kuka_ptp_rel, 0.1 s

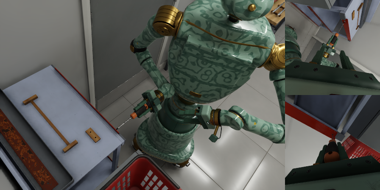R joints -17 27 -48 116 -62 -96 84, 314 -233 911, 89 -45 -1, 32 66 -68, 32. L joints 58 37 -69 126 93 -61 97, 333 -34 1036, -4 -80 -60, 7 -60 80, 50. Torso joints 379. Base. Camera 870 -167 1838, -58 -7 -81, -31 94 14

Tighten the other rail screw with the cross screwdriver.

R: GRIP(22.3)
